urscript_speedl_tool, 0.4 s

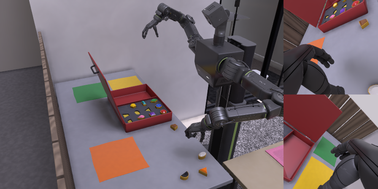R 55 512 1681, 0 100 0, -96 0 -27, 81, tips 13 -10 103, 18 89 104, 3 89 105, -11 90 102, -24 88 86. L 253 806 935, 0 100 0, 84 0 -54, 50, tips 12 -8 105, 20 -70 105, 6 -70 105, -8 -33 56, -18 -33 50. Base. Camera 951, -1 51 86, 100 2 0

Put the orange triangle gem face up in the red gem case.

speedl(in_tool([0.000, 0.000, 0.000, 0.00, 0.00, 0.00]), a=5) # right
rq_move(0) # right
set_thumb([0.000, 0.000, 0.000]) # right
set_index([0.000, 0.000, 0.000]) # right
set_middle([0.000, 0.000, 0.000]) # right
set_ring([0.000, 0.000, 0.000]) # right
set_little([0.000, 0.000, 0.000]) # right
speedl(in_tool([-0.108, 0.143, 0.034, 0.02, 0.00, -0.02]), a=5) # left
rq_move(97) # left
set_thumb([0.000, 0.000, 0.000]) # left
set_index([0.000, 0.000, 0.000]) # left
set_middle([0.000, 0.000, 0.000]) # left
set_ring([0.000, 0.000, 0.000]) # left
set_little([0.000, 0.000, 0.000]) # left
set_base([0.000, 0.000, 0.000])
